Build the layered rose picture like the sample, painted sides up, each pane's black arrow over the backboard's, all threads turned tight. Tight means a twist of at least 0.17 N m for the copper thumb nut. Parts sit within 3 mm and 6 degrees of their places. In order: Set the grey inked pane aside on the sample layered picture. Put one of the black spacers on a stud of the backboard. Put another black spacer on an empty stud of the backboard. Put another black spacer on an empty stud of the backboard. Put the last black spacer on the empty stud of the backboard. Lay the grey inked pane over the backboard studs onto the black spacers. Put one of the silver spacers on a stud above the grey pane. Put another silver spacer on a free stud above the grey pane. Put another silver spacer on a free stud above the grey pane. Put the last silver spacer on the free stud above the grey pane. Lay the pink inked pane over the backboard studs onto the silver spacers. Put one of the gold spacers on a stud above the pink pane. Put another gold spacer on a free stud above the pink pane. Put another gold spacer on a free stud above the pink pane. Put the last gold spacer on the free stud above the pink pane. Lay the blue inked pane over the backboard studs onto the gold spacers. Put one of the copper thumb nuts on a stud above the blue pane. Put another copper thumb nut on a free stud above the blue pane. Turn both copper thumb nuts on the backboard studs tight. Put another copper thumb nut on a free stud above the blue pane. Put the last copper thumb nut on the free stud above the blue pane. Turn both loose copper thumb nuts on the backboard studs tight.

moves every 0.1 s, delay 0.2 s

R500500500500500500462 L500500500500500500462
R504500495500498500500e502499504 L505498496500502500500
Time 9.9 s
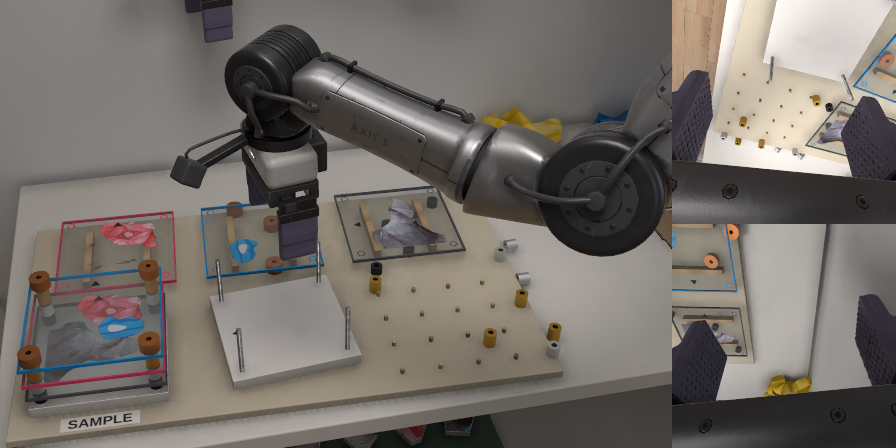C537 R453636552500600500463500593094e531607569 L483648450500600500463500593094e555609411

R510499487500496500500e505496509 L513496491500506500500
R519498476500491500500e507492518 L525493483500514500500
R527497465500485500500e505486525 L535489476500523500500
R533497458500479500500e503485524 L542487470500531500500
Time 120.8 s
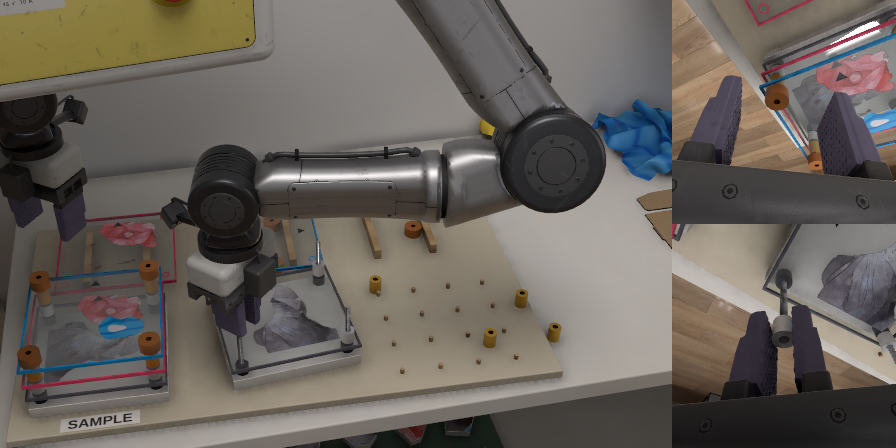C537 R470680446500600500554500584015e551624448 L411668476500600500590500457056e338634443

R500525500
R500523500
R500517500500500500513
R500510500
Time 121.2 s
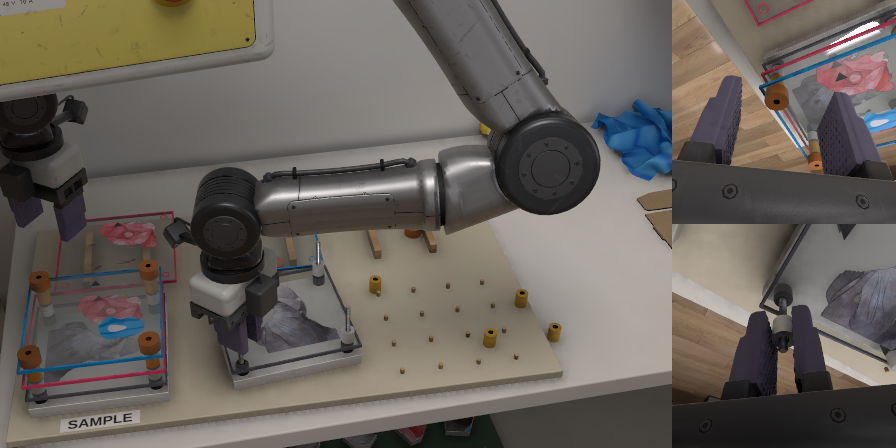C537 R470688446500600500554500584015e550625449 L411668476500600500590500457056e338634443

R500505500
hold
hold
hold
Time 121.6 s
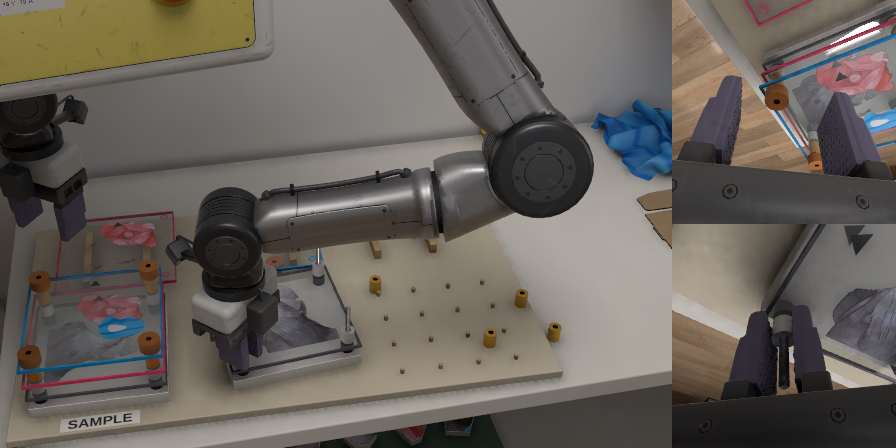C537 R470693446500600500554500584023e549626449 L411668476500600500590500457056e338634443

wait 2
R500489500 L499505505500511501500
R499478502500500500528 L497510510501521502500
R493468512500501501500e501500504 L496512514502530503500
R487465523499504501500 L497512513503535503500
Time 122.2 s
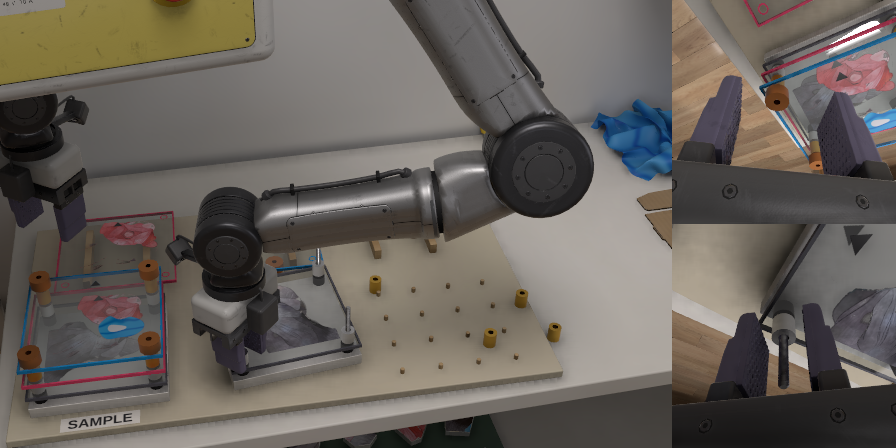C537 R470692446501600500554500584028e549626449 L411668477500600500588500453056e337634444

R479474537497511502500 L497511513503538503500
R473487545495518504500 L497510512504537502500
R469496550494524506500 L497509511504537502500
R469497551494527507500 L497509510504537501500e489485524
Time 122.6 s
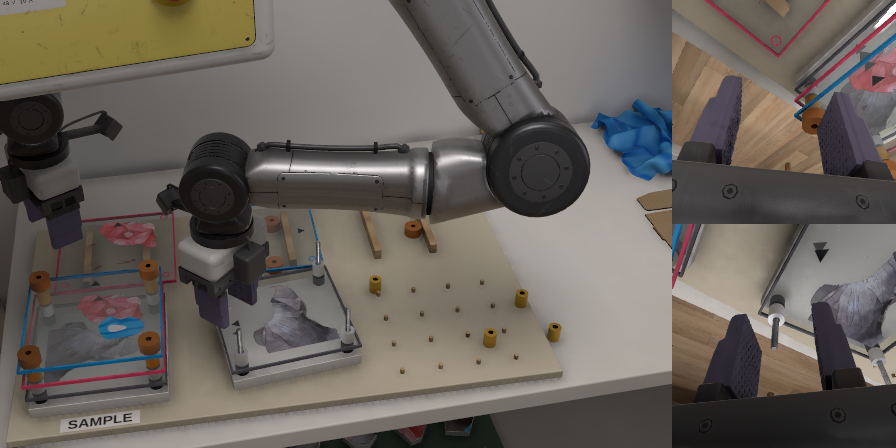C537 R465679454499600498560502580044e547627451 L410673482497600505557506418056e334630454

R469498552494529508500 L499509510504538501500e490484524
R469498552495530508500 L499509510504538500500e490483522
R469498552496528509500 L499509510504537500500
R470499551497525508500 L499509509504537499500
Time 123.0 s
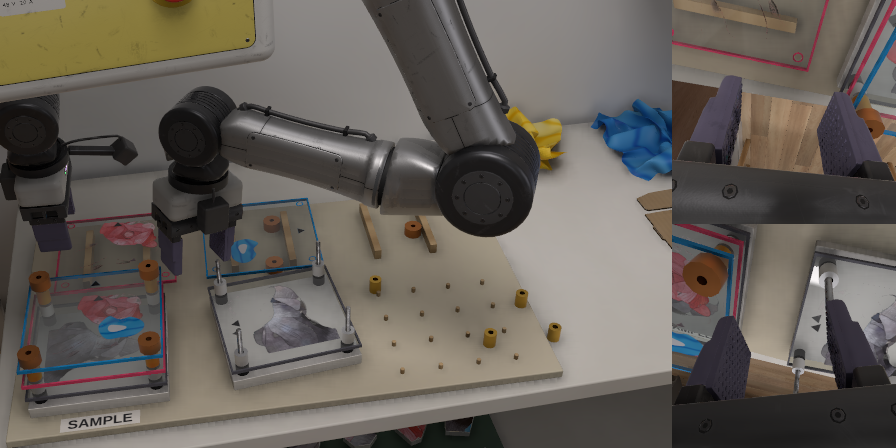C537 R453678475488599492584515553056e537635453 L409677487499599512508512401056e330624463

R472503549499518506500 L499509510504537498500
R475510544500511504500 L499509510503537498500
R482524533500505502500 L499509510503538498500
R489534521 L500509510503538497500
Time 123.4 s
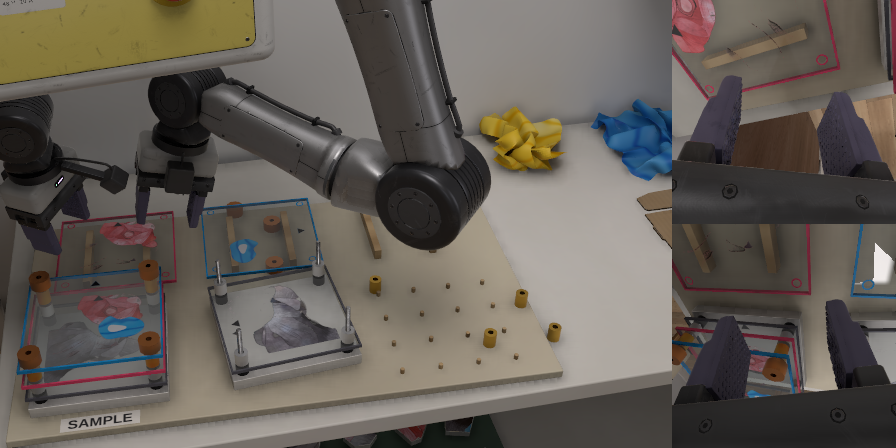C537 R441678496475597494594526520056e522641457 L409681491508598516457517411056e326618471

R496536509 L500511509503538496500
R499529503 L499512510502537496500
R501516500 L498513512501535497500
R500505500 L497514514501530497500e507479530
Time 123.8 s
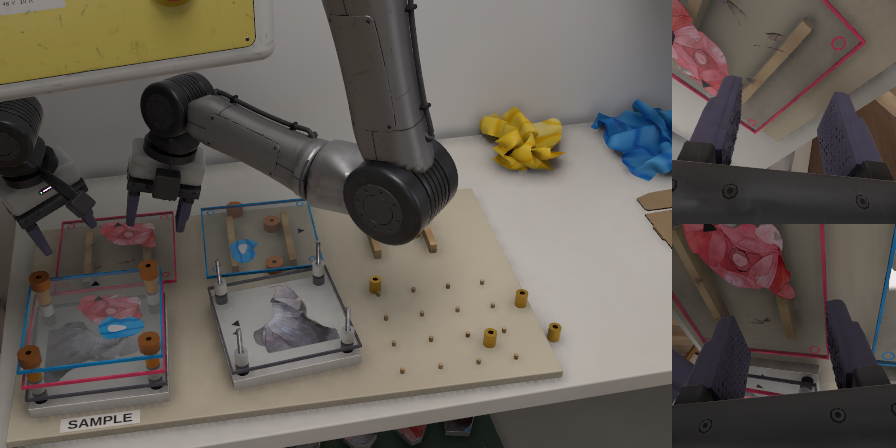C537 R435689506473596495595528516056e516644462 L408685495519597513419523446056e324610479

L497516512501518498500
R500500499 L498516509500507499500
L499511504
L500504502
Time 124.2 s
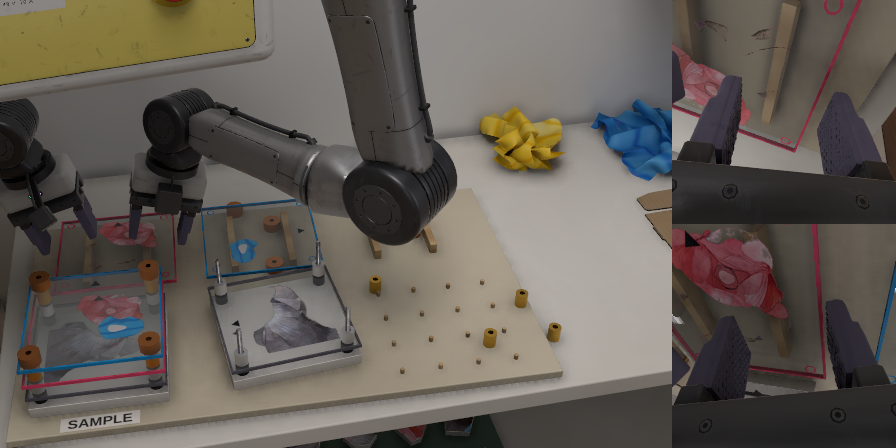C537 R436694506473596495595528516056e516644462 L407691500527596505405527483056e327602490

hold
hold
hold
hold
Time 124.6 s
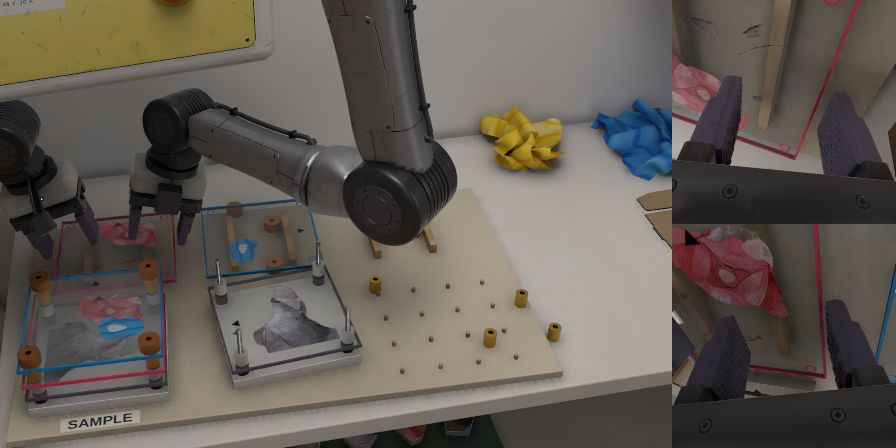C537 R436694506473596495595528516056e516644462 L407694501527596504405527484056e328603490

Le498505493
Le494514480
Le493521470
Le494523467
L500500500e497523467
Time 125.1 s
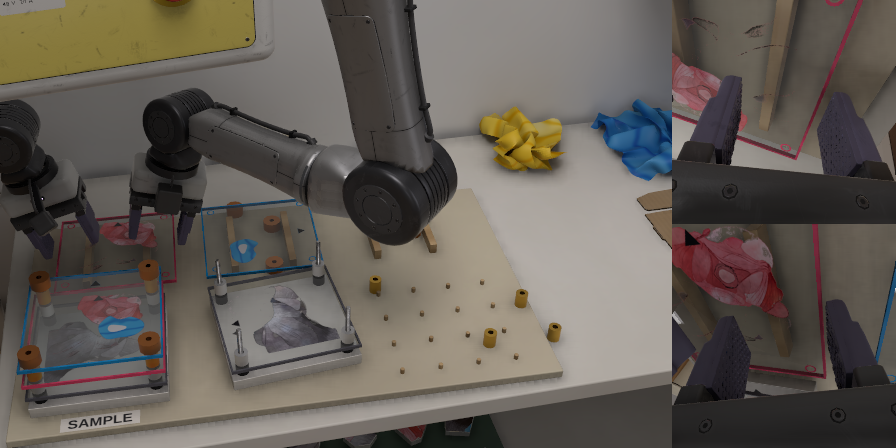C537 R436694506473596495595528516056e516644462 L407694501527596504405527484056e327605487

Le499523467
Le501522466
Le504522466
Le506521467
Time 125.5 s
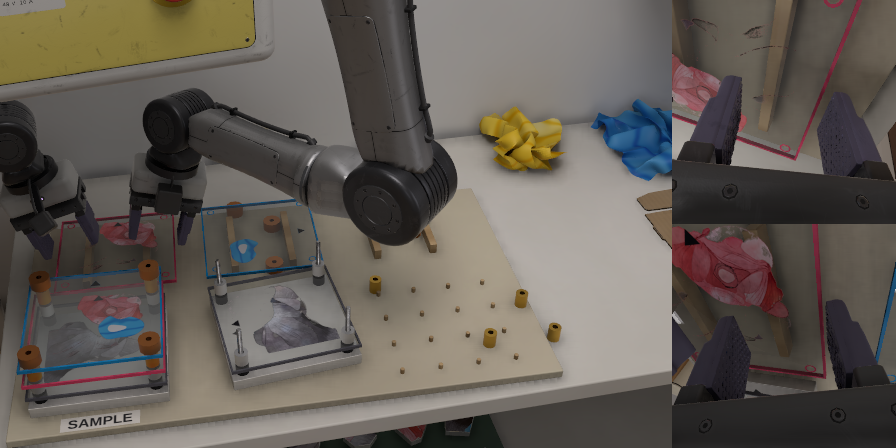C537 R436694506473596495595528516056e516644462 L407694501527596504405527484056e325615474

Le509521468
Le511520468
Le513520468
R500504500 L500504500e512516476
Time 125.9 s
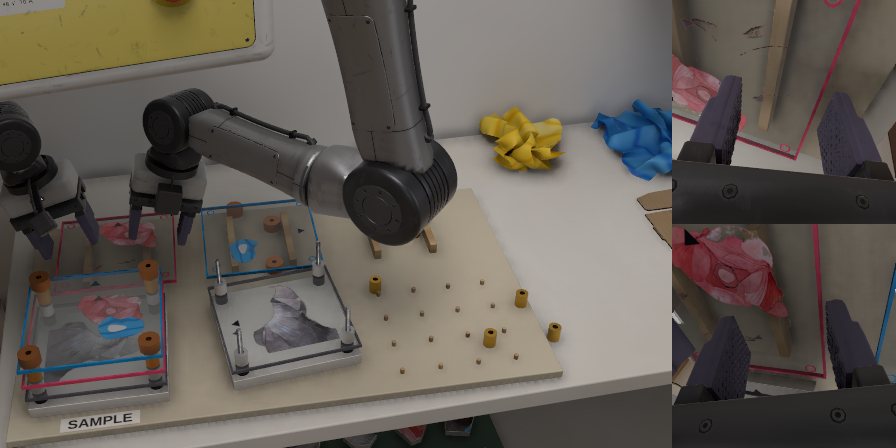C537 R436694506473596495595528516056e516644462 L407694501527596504405527484056e327623461

R500511500 L500510500e509509488
R499513501 L501513500
R497511500 L503511501
R496507499 L505507501
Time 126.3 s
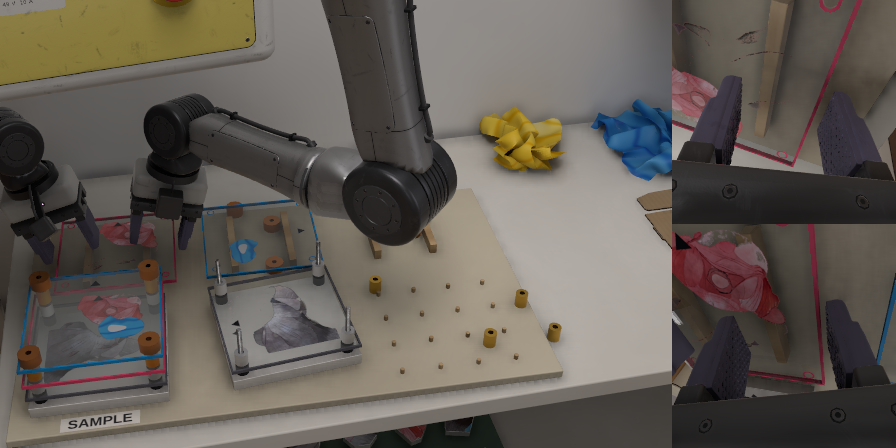C537 R436696506473596495595528516056e516644462 L407696501527596504405527484056e332629451

R494503499 L506502501
R495495499 L505495501
R497486500 L503486500
R498474499e503500502 L503474500
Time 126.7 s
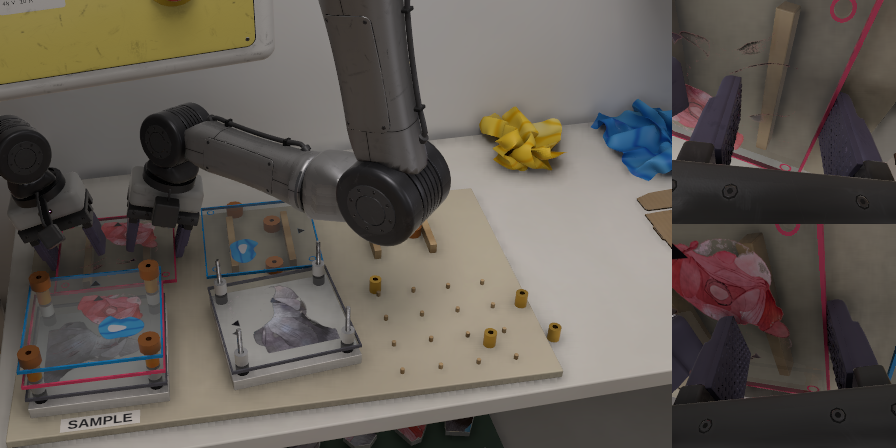C537 R434699506473596495595527516057e514644462 L409699501527596504405527484057e334631452

R498464500 L503463501
R501458499500496501500 L507458497500496499500
R506459498500489501500 L513459490500489499500
R514468495500483500500 L523469482500483499500
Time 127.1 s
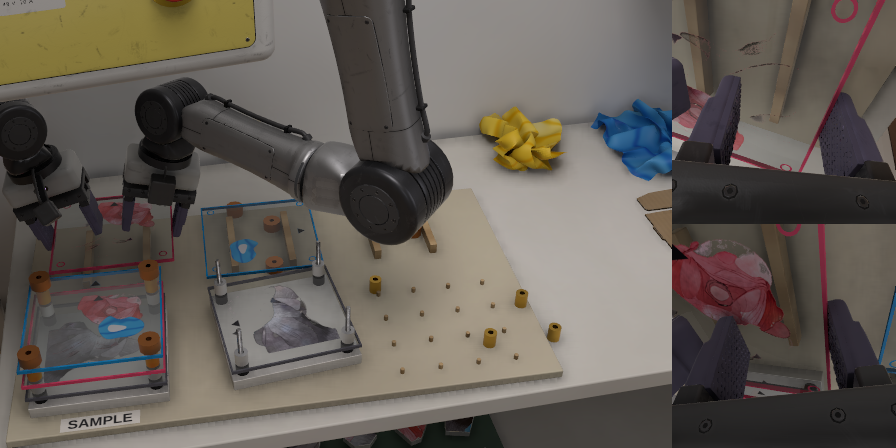C537 R434688506473596495595527517057e515644463 L409687501526596505405526483057e332629452

R520481493500480500500 L531480478500480499500
R522491491499479501500 L534490476500479499500
R521497490499479501500 L534496476501479499500e532522474
R519499490499479501500 L533499477501479499500e534520473
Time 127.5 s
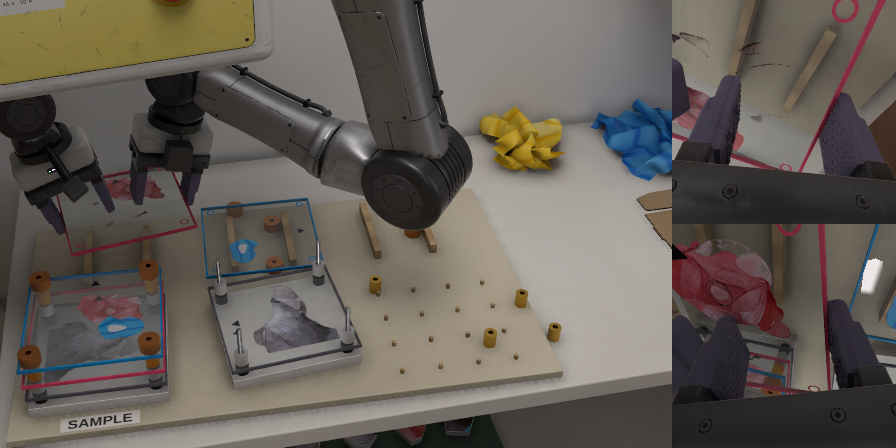C537 R441677504476596490589526538057e521643468 L417677494524597510411526462058e334632448

R517500491500479501500 L532499479500479499500e535518474
R516499492500479501500 L531498481500479499500e535515475
R515499492500479501500 L531499482501479499500e536514475
R514499490499479501500 L530499482501479499500e537512475
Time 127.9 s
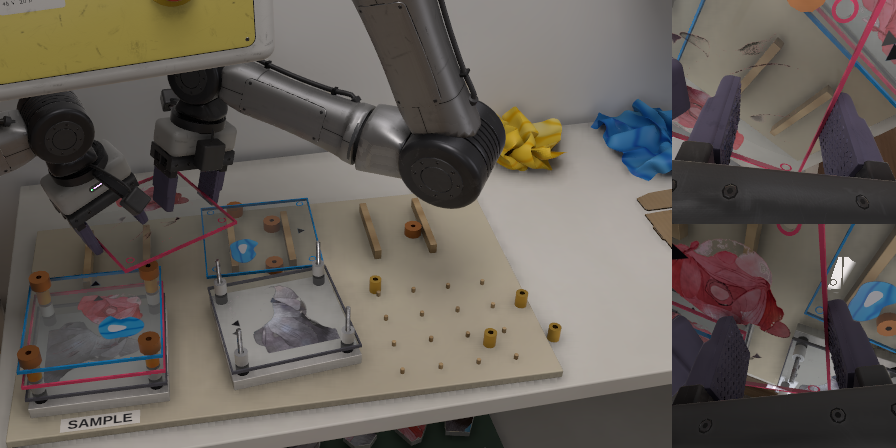C537 R450676500480596482571526565057e533639475 L431676483519596518429526435058e351641435

R513500490499479501500 L530499483500479499500e538510475
R513500489499479501500 L530499484500479499500
R513500489499479500500 L531499485501479499500
R513500488499479500500 L531499484501479499500
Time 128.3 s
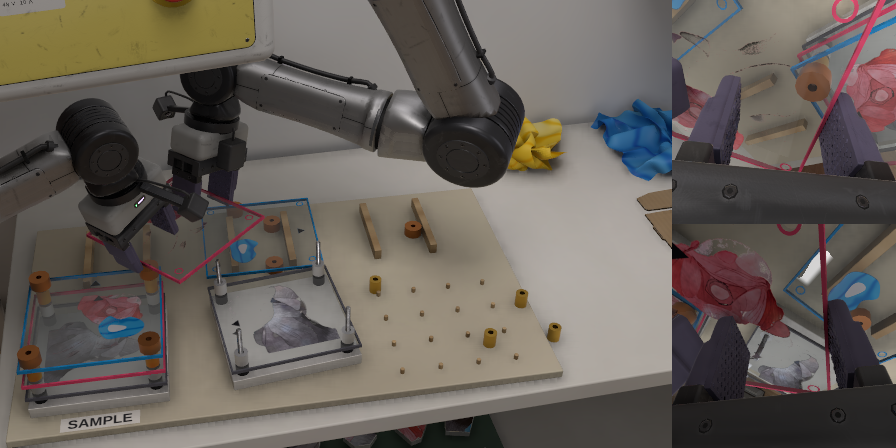C537 R455676498485596478552527581057e538636480 L441676476514596522448526419057e362644428

R512499487499479501500 L531499485501479499500
R513499486499479501500 L532499486501479500500
R514500486499479500500 L533499487501479500500
R516500484499479500500 L534499487501479499500
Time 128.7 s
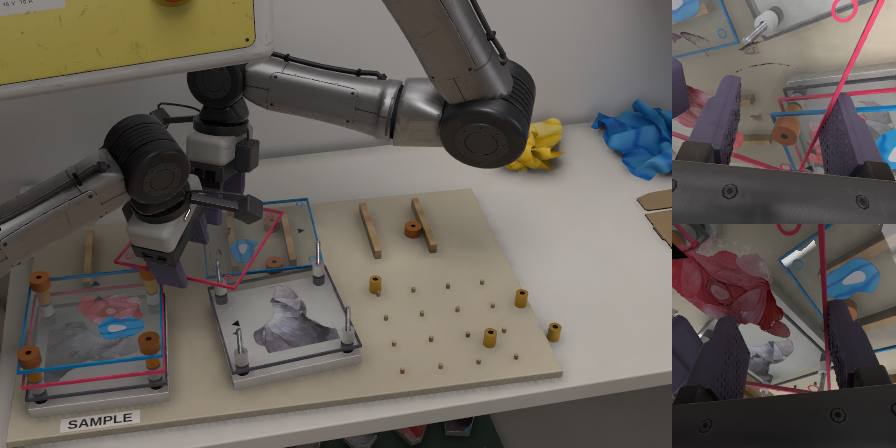C537 R460676494492596474527527592057e542633485 L453676469507596526473527408057e378646418

R516500483499479500500 L534499486501479499500
R518499480499479500500 L536499486501479500500e546487478
R520499479499479500500 L538499485500479500500
R523500478499481500500 L538499485500481499500
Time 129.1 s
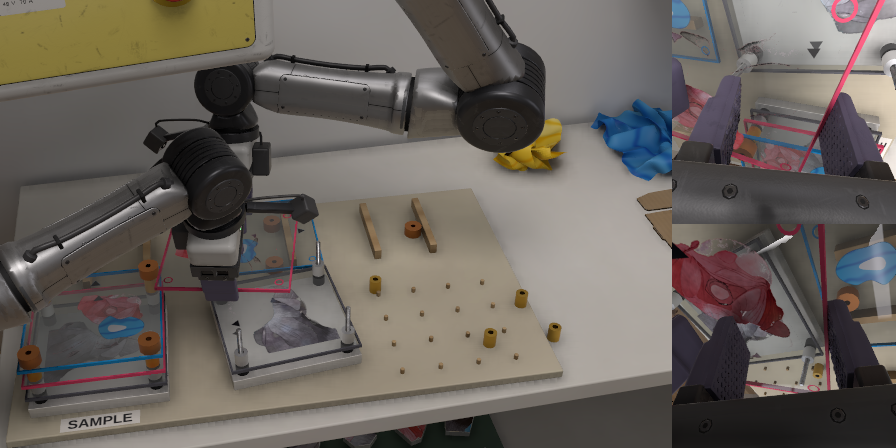C537 R466676488501596473499527596057e546630488 L466676463500596527501527404057e395643410

R523500479499484500500 L535499486501484499500
R519504482499489500500 L527503489501489500500e525492500
R515509487499494500500 L519508493501494500500e511500510
R509509493 L509509498e501504512
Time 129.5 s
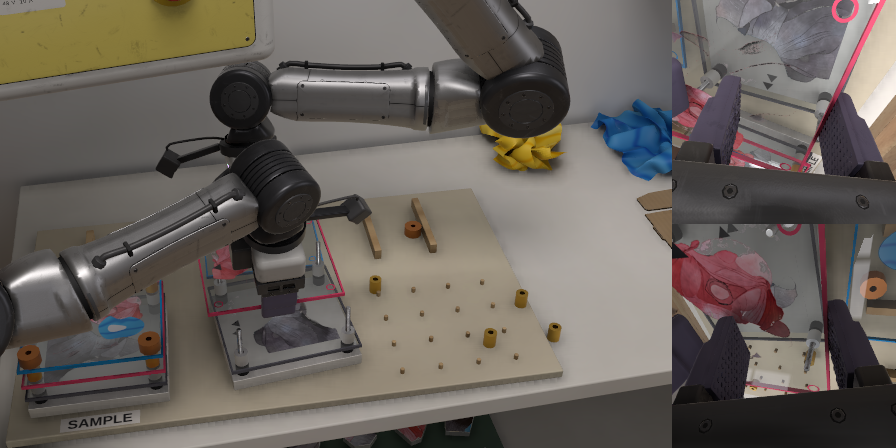C537 R474676481507596474476527593057e552626489 L481676456493596526524527407057e412637403

R504505496 L502505501e498503508
hold
hold
hold
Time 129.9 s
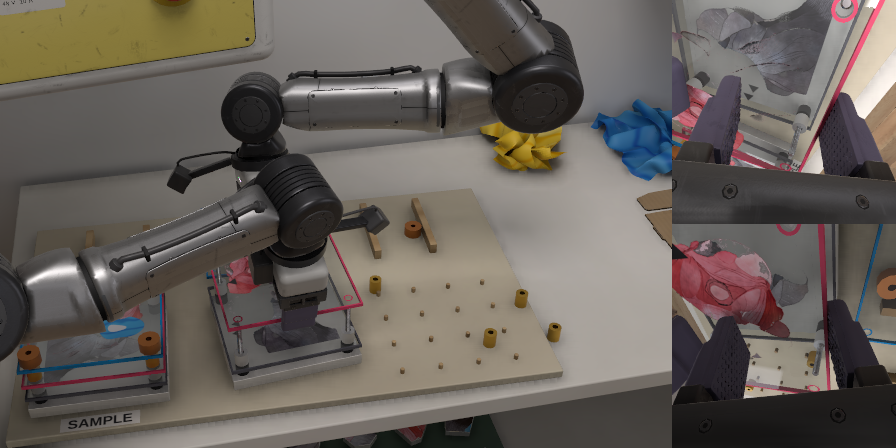C537 R477679478508596474473527592057e555623488 L484679454492596526527527408057e415637406

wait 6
R500503498500499500500 L500503503
R500507497 L500507502501499500500
R500509497 L499510502
R501511497 L499511502
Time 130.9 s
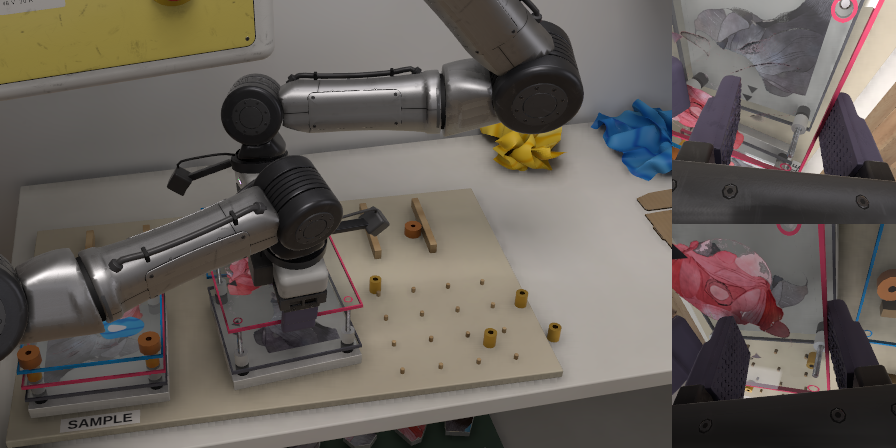C537 R477680479508596475472526592057e555624488 L485680454492596526527527408057e415637406

R501515498 L499515503
R501518498 L500518503
R501518498 L499519502
R500516498 L499516501
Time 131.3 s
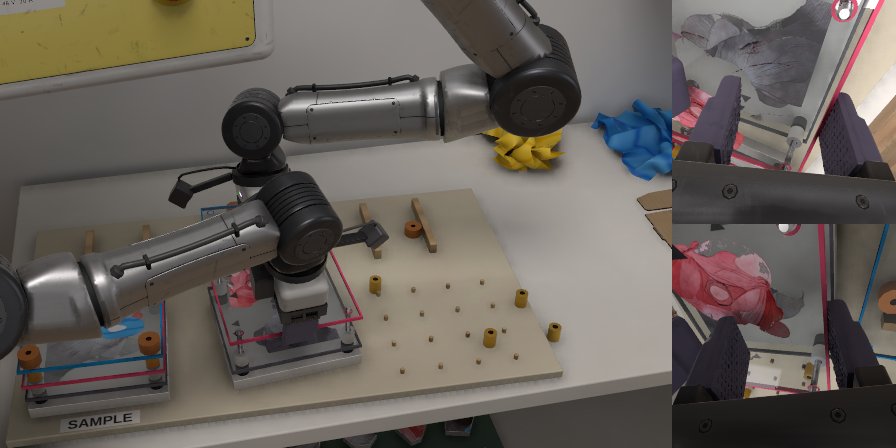C537 R477685478508596475472526592057e554624488 L485685454492596526528527408057e414638407

R500510502 L501510498
R498504506 L502504495
L502500495
hold
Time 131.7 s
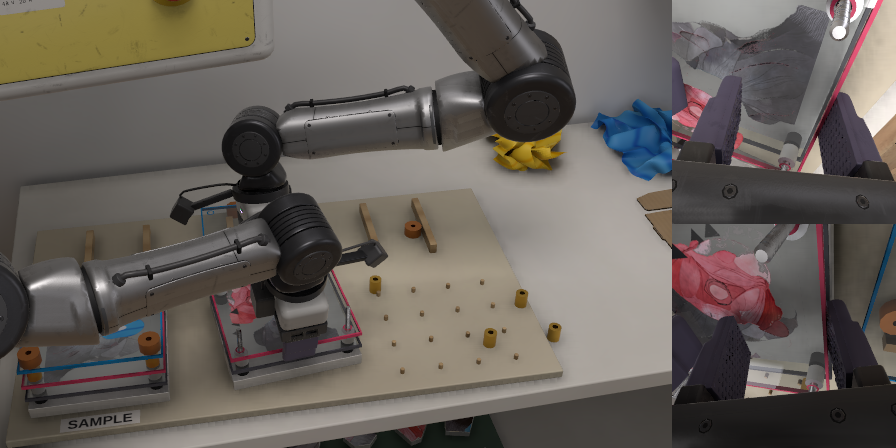C537 R477691479508596474472527592056e553626487 L485691454492596526528527408056e414638408

R500500500 L500500499
hold
hold
hold
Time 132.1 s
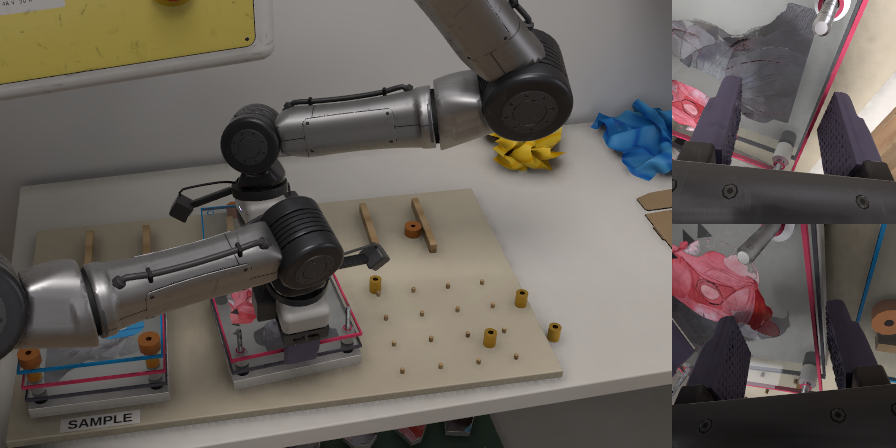C537 R477691480508596474472527592056e552626488 L485691453492596526528528408056e414638407

R500490500 L499490500
R502480500500500500474 L496480501
R510471502501504500500 L486472505499498500500
R520469503502511500500 L472471509499496500500
R526478505505526501500 L458477514498491499500
